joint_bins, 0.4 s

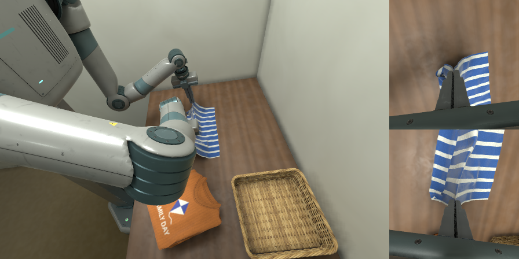R joints 73 9 -123 104 -126 64 18, 447 10 96, 12 1 -99, 99 6 12, 2. L joints -1 -6 19 118 -4 -108 73, 426 322 96, 13 1 -99, 99 7 13, 2. Torso joints 933. Base. Camera 571 -399 764, -14 60 -79, 99 7 -12

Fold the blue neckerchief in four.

129 124 136 142 124 151 160 1 138 136 127 131 140 118 114 0 128 128 128 128
